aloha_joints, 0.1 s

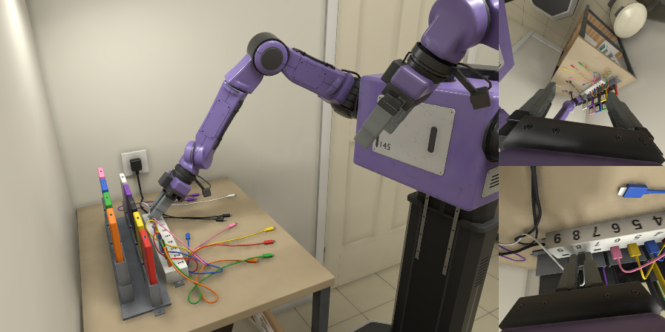R joints 124 8 -19 95 -55 26 38, 629 -415 840, 69 -6 -72, 8 100 -1, 15. L joints 152 61 68 129 -21 -81 18, 346 100 1158, 17 -48 -86, 94 34 0, 94. Torso joints 711. Base. Camera 835 520 1343, -45 -81 -37, -87 50 -3
[2.661, 1.064, 1.180, 2.250, -0.372, -1.411, 0.316, 1.00, 2.159, 0.144, -0.325, 1.654, -0.956, 0.449, 0.659, 0.16, 0.711, 0.000, 0.000, 0.000]

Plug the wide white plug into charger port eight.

[2.657, 1.056, 1.180, 2.243, -0.371, -1.409, 0.313, 1.00, 2.128, 0.159, -0.313, 1.626, -0.967, 0.433, 0.670, 0.00, 0.711, 0.000, 0.000, 0.000]
